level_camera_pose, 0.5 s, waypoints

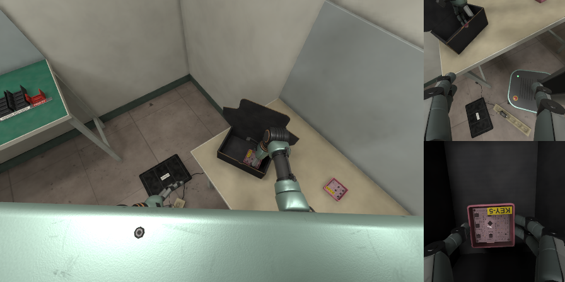R 205 807 335, -12 99 6, 47 0 88, 73, tips 0 -49 146, 12 41 146, -12 41 147. L -117 692 104, 59 76 28, 14 25 -96, 126, tips 0 75 145, 12 -74 147, -12 -74 146. Base. Head 2 62. Camera 1629, 0 88 47, 100 0 0
R551702334488599506547500588073t500500500i500500500m500500500 L471673276559576528514525404126t500500500i500500500m500500500 B500500500 E500500

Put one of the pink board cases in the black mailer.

R551702334488599506547500588080t500496500i500504500m500504500 Lt500499500i500500499
